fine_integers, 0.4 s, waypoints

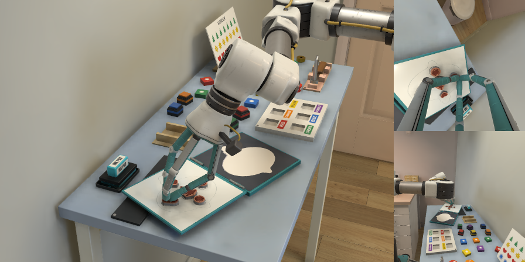R 545 197 46, 37 29 -88, 81 37 46, 0, tips 0 -6 200, 6 4 200, -5 3 201. Base. Camera 169 902 648, 36 -79 -50, -91 -41 0
54539,19716,4590,15330,24555,6783,0,0,-594,19999,591,362,20018,-524,330,20067,0,0,0

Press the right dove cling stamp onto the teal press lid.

54472,19691,4328,15337,24563,6784,1379,0,1304,19136,-1789,-1016,18780,1967,-1180,18718,-2,1,0
